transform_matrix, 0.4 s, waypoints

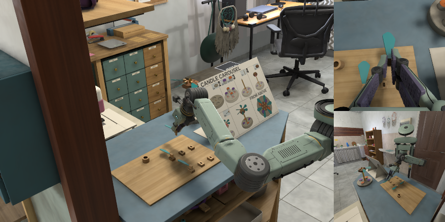R 819 -72 115, 48 -36 -80, -59 -80 1, 7. Base. Camera 397 1174 883, 31 -83 -46, -95 -31 -7
matrix: 0.644 -0.595 0.481 0.819 -0.471 -0.804 -0.363 -0.072 0.603 0.007 -0.798 0.115; gripper: 0.007
base: 0.000 0.000 0.000

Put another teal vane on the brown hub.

matrix: 0.562 -0.704 0.434 0.906 -0.551 -0.710 -0.439 -0.185 0.617 0.007 -0.787 0.177; gripper: 0.000
